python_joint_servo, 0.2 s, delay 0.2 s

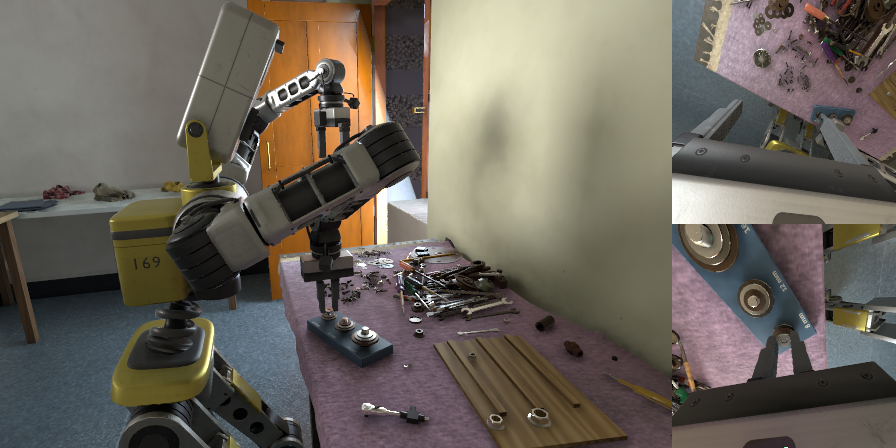R joints 115 1 -114 118 -76 59 15, 267 31 56, 0 0 -100, -100 -3 0, 18. L joints 157 51 -121 98 -48 110 -119, 340 271 373, 0 0 -100, 31 -95 0, 110. Torso joints 350. Base. Camera 119 -818 472, 19 95 -25, 98 -21 -4
right.servo_j([2.013, 0.024, -1.996, 2.064, -1.328, 1.024, 0.269])
right.gripper.move(0.018)
left.servo_j([2.747, 0.892, -2.105, 1.714, -0.829, 1.917, -2.072])
left.gripper.move(0.110)
torso.move(0.350)
base.move(0.000, 0.000, 0.000)

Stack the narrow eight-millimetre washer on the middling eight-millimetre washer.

right.servo_j([1.995, 0.013, -2.018, 2.062, -1.357, 1.005, 0.284])
right.gripper.move(0.000)
